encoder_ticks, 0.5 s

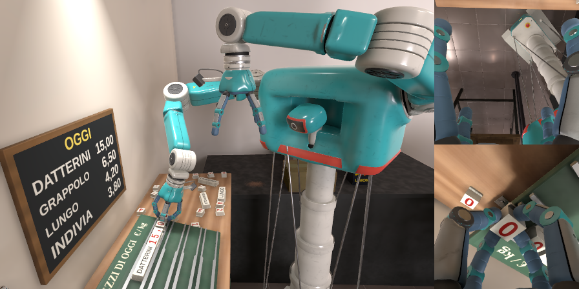R joints 74 52 -102 98 -123 63 -149, 491 -305 85, 28 -24 -93, 71 70 3, 21, tips 0 -16 123, 19 0 123, 0 18 123, -17 0 123. L joints 107 22 -67 77 -74 100 -11, 418 -25 431, 0 0 -100, 0 -100 0, 126, tips 0 73 123, 73 0 123, 0 -73 123, -73 0 123. Torso joints 571. Base. Camera 846 372 573, -64 -71 -31, -73 68 -4
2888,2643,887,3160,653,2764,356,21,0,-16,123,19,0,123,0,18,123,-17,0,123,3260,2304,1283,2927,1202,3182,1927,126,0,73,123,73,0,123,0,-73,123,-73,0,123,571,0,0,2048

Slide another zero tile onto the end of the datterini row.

2889,2598,917,3055,763,2732,251,7,0,-8,119,6,0,117,0,5,117,-5,0,117,3260,2304,1283,2926,1202,3182,1927,126,0,73,123,73,0,123,0,-73,123,-73,0,123,571,0,0,2048
